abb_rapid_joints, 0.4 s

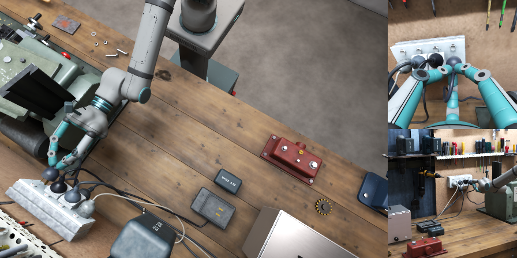R joints 81 -19 81 59 13 -30 115, 38 -778 251, 3 -100 -3, -81 -1 -59, 6, tips 0 -11 179, 12 8 182, -10 7 180. Camera 394 -645 867, -14 23 -96, 85 53 0
MoveAbsJ [81.4,-19.2,81.0,59.4,13.2,-30.3,115.0], vmax, fine, tool0;
g_MoveTo 5.6;
Set_thumb [0.0,-10.7,179.2];
Set_index [12.4,7.8,182.5];
Set_middle [-10.2,7.1,180.3];

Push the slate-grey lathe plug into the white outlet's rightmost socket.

MoveAbsJ [81.3,-17.3,81.5,57.9,13.0,-32.6,115.7], vmax, fine, tool0;
g_MoveTo 0.0;
Set_thumb [0.0,7.4,168.4];
Set_index [1.6,-2.9,175.8];
Set_middle [8.1,-2.7,168.3];
